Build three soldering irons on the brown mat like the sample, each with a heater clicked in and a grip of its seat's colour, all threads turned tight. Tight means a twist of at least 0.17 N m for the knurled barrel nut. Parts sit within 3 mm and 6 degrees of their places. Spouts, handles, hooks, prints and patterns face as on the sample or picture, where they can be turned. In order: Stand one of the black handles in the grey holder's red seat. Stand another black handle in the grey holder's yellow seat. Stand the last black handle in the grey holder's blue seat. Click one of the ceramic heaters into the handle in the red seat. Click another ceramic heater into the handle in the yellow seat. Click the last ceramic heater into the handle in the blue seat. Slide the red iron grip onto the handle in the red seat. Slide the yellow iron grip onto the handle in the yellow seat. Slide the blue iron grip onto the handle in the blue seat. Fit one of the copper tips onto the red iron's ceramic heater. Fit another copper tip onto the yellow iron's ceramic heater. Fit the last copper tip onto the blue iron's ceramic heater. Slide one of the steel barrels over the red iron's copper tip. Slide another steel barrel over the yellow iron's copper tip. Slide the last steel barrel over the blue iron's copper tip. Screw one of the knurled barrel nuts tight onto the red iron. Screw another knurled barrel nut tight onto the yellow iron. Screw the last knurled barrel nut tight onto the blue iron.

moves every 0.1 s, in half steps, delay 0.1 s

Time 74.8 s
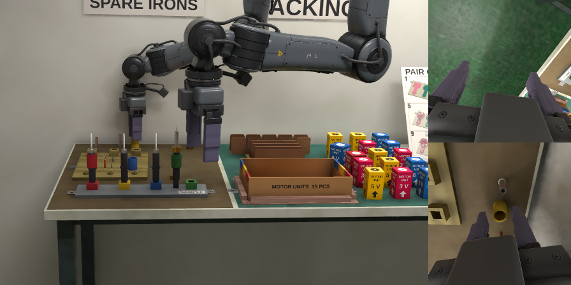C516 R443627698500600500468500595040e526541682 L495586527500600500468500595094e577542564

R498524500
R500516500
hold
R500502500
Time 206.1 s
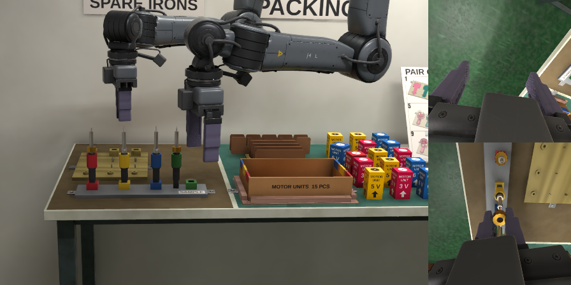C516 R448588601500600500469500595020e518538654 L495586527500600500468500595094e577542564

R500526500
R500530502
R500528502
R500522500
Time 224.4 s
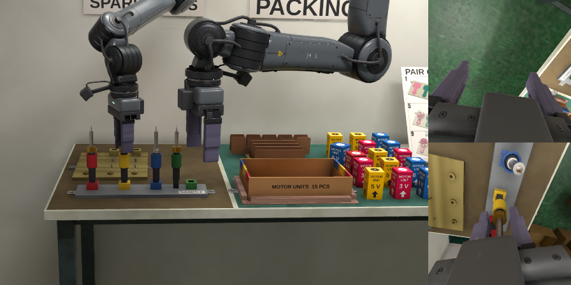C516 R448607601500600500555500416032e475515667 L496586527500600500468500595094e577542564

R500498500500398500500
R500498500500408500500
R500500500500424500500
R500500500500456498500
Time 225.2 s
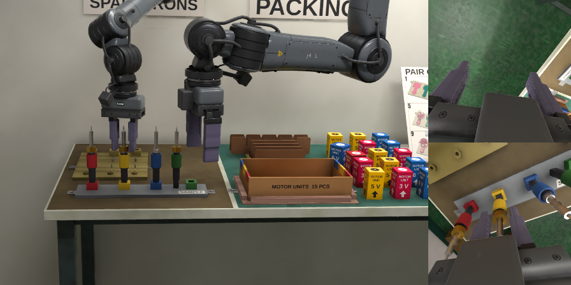C516 R448607601500600500599500487032e469508666 L495586527500600500468500595094e577542564

hold
R500500500500500500493
R500500500500500500493
R500500500500500500493
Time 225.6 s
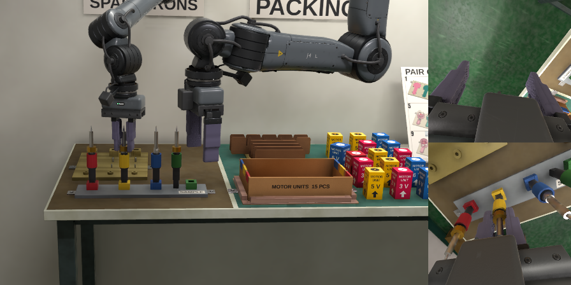C516 R448607601500600500599500487021e469508666 L495586527500600500468500595094e577542564

hold
R500500500500500500493
R500500500500500500504
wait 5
R500500500500532500500
R500500500500566500500
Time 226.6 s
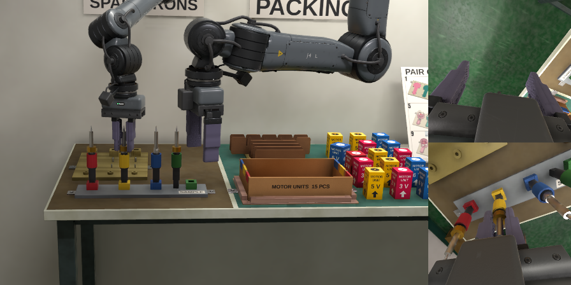C516 R448607601500600500599500484020e469508666 L495586527500600500468500595094e577542564

R500500500500588500500
R500500500500600500500
R500500500500604500500
R500502500500606500500
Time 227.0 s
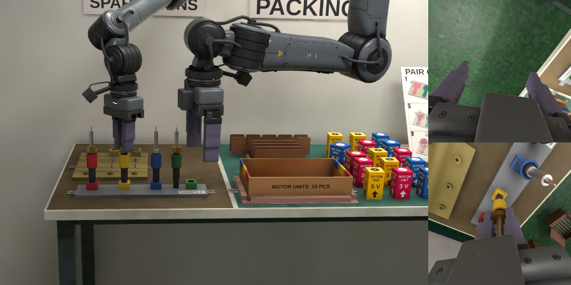C516 R448607601500600499566500425020e472513667 L495586527500600500468500595094e577542564

R500502500502606500500
R500500500502606500500e528528496
R500500500500606500500
R500502502500606500500
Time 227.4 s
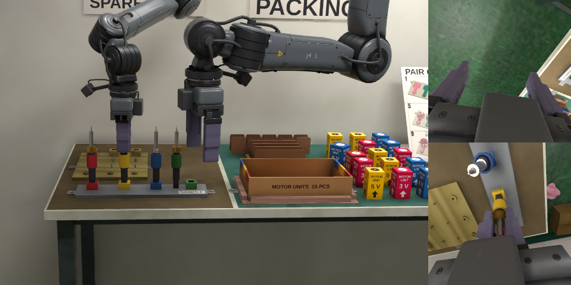C516 R448607601500600500490500400020e477518667 L495586527500600500468500595094e577542564

R500502500500606500500
R500500500502606500500
R500500500500606500500
R500500500500606500500
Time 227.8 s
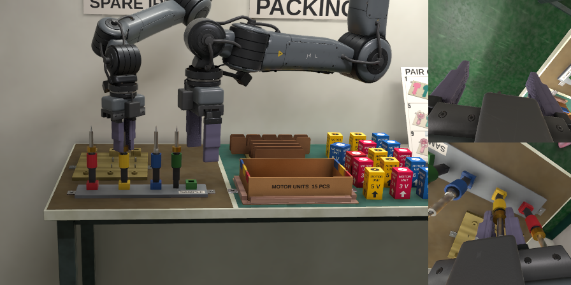C516 R447607601500600500421500438020e483523666 L495586527500600500468500595094e577542564

R500500500500606500500
R502500500500606500500
R502500500500606500500e549526487
R500502500500606500500
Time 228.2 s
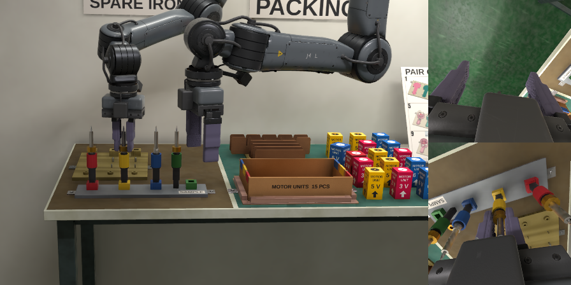C516 R447607602499600500401499515020e491529664 L495586527500600500468500595094e577542564

R500502500500606500500
R500500500500604500500
R500500500500606500500
R500500500498606500500
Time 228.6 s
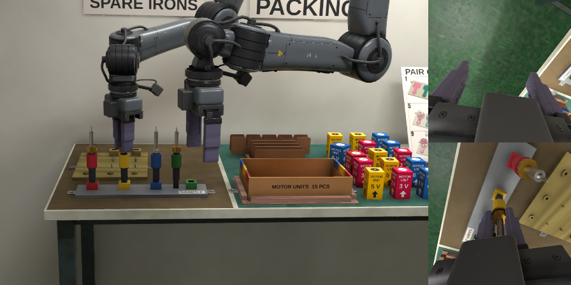C516 R447607602500600501434500576020e502534662 L495586527500600500468500595094e577541564

R500500498500604500500
R500500498500604500500
R500500498500606502500
R500500500500606502500
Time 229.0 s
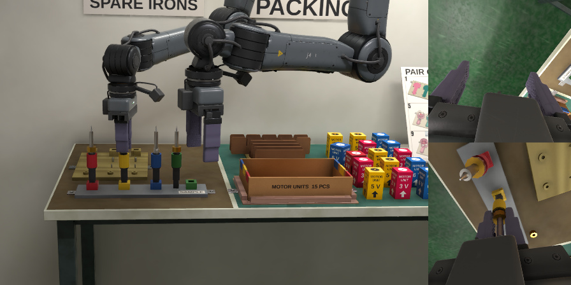C516 R447607602501600500520500598020e510537660 L495586527500600500468500595094e577541564

R500500500500604502500
R500500500500604500500
R500500500500606500500
R500500500500606502500
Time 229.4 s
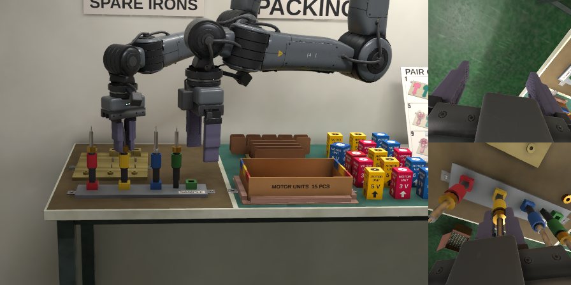C516 R448607602501600500585499553020e516538659 L495586527500600500468500595094e577541564

R500500500500604502500
R500500500500604500500e505500491
R500500500500606500500
R500500500500606500500
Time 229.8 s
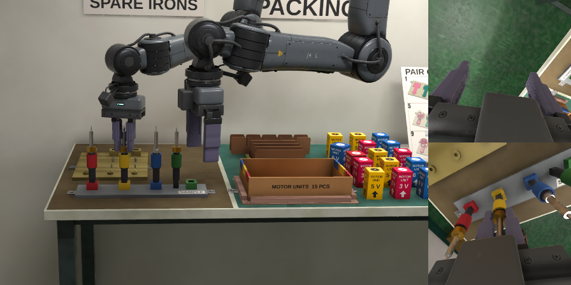C516 R448607601500600499597500475020e518538657 L495586527500600500468500595094e577541564

R500500500502606500500
R498500500502604500500
R500500500502592500500
R500500500502574500500
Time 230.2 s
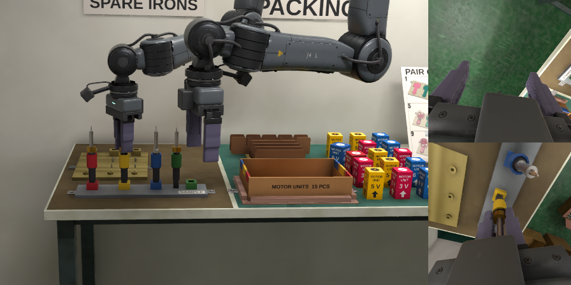C516 R448607601500600500550500414020e519537652 L495586527500600500468500595094e577542564

R500500500500542500500e499498492
R500500502500514500500
hold
hold
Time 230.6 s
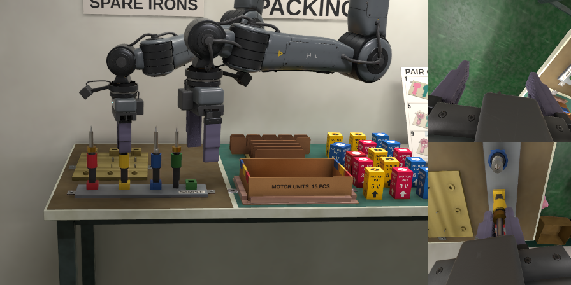C516 R448607601500600499525500403020e519536649 L496586527500600500468500595094e577542564

R500500500502498500512
hold
hold
hold
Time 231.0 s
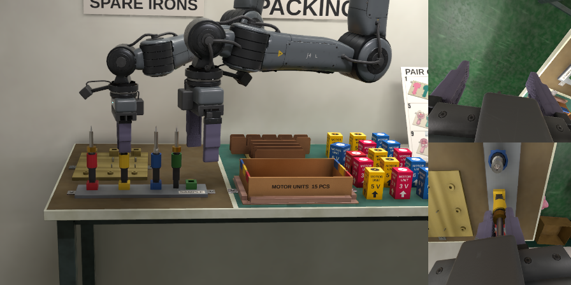C516 R448607601500600500526500403020e518536649 L495586527500600500468500595094e577542564

hold
hold
R500500500500496500500
R500500500500470500500
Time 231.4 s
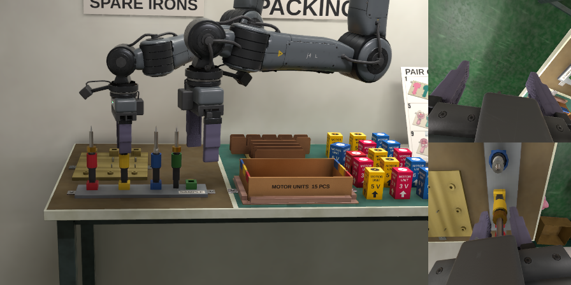C516 R448607601500600500526500403032e518536649 L495586527500600500468500595094e577542564

R500500500500438500500
R500500500500414500500
R500500500500402500500
R500500500500396498500
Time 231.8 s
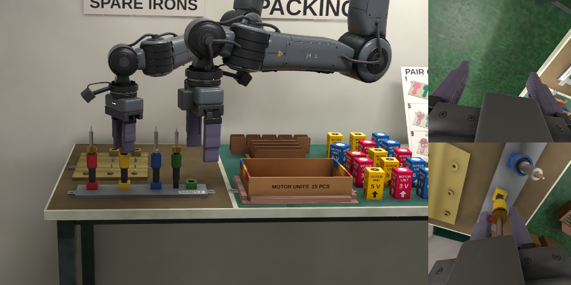C516 R447607601500600500563501422032e518537652 L495586527500600500468500595094e577542564

R500500500500396498500
R500500500498396500500
R502500500498396500500
R500500500500396500500
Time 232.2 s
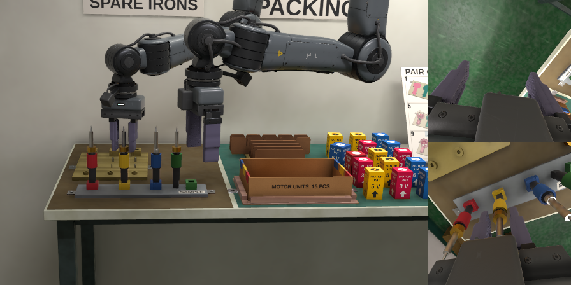C516 R448607601500600500600500501032e518538656 L495586527500600500468500595094e577542564

R498500500500396500500
R500500500500396498500
R502500500500396498500
R500500500500396500500
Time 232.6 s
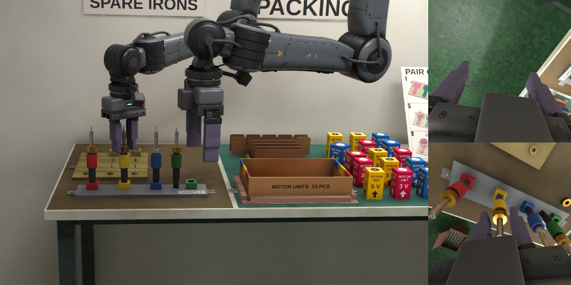C516 R448607601500600500569500572032e516538659 L495586527500600500468500595094e577542564

R498500500500396500500
R500500500500394500500
R500500500500394498500e468490504
R500500500500396498500
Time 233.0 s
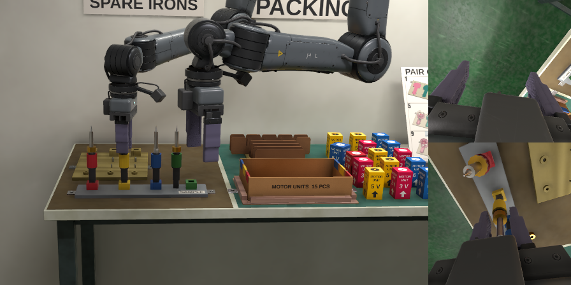C516 R448608601500600500495500600032e512537661 L495586527500600500468500595094e577542564

R498500500500396500500
R500500498500396500500
R500500500500396498500
R500500500500396498500
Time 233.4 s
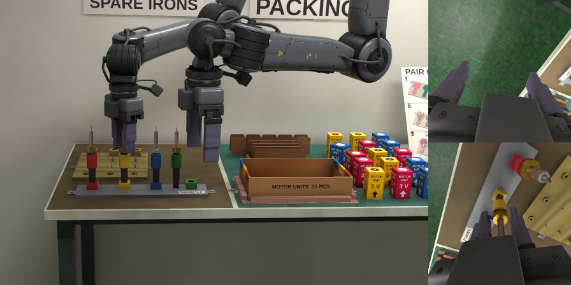C516 R448608601499600500425499566032e504534662 L496586527500600500468500595094e577541564

R500500500500396500500
R500500500500396500500
R500500500500396500500
R500500500500396500500
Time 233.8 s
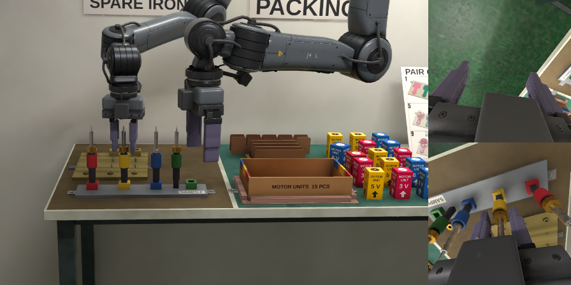C516 R448607601499600500400499492032e494530664 L496586527500600500468500595094e577541564

R500500502500396498500
R500500500502396498500
R500500498500396500500
R500500500500396500500e463470507
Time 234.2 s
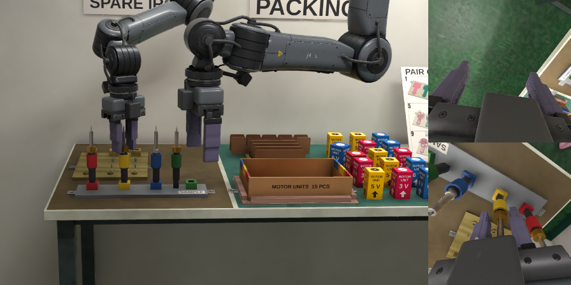C516 R448608602500600500429500429032e485524666 L495586528500600500468500595094e577541564

R500498502500396500500
R498498500500396500500
R500500498500394500500
R502500500500394500500
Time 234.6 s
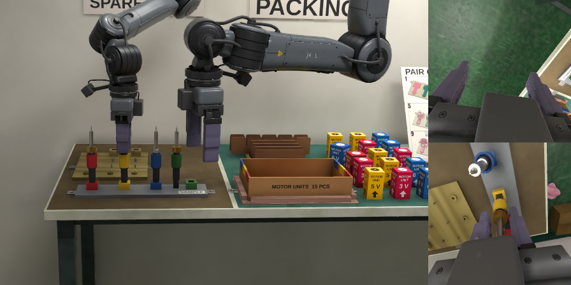C516 R448607601500600500512500401032e477518667 L495586527500600500468500595094e577542564

R500500500500396498500
R500500500500396498500
R500498498500396500500
R500500500500396500500
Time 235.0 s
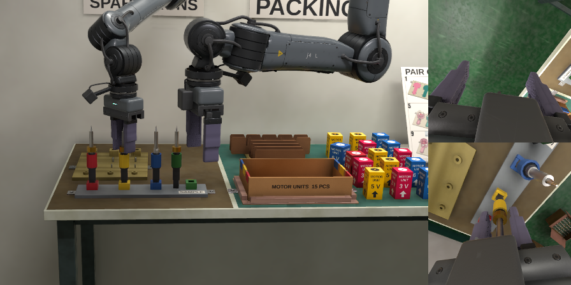C516 R448607602500600500580500439032e472512666 L495586527500600500468500595094e577542564

R500500500500398500500
R500500500500408500500
R500500500500424500500e490488497
R500500500500456500500
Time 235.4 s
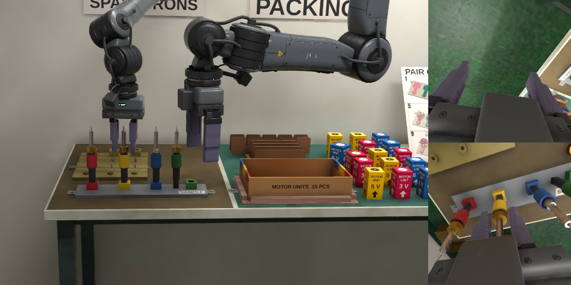C516 R448608602500600500600500508032e468507665 L495586527500600500468500595094e577542564

hold
hold
R500500500500500498493
hold
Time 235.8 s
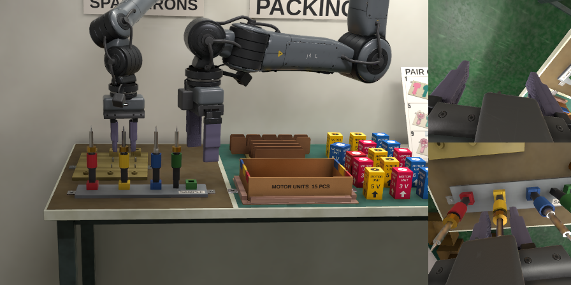C516 R448608602500600500598500520032e467506665 L495586527500600500468500595094e577542564

hold
hold
R500500500500500500493
hold
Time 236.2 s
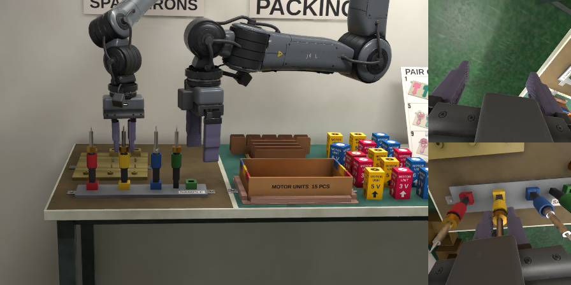C516 R448607602500600500598500520021e467506665 L495586527500600500468500595094e577542564

R500500500500500500493
hold
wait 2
R500500500500530500500
R500500500500564500500
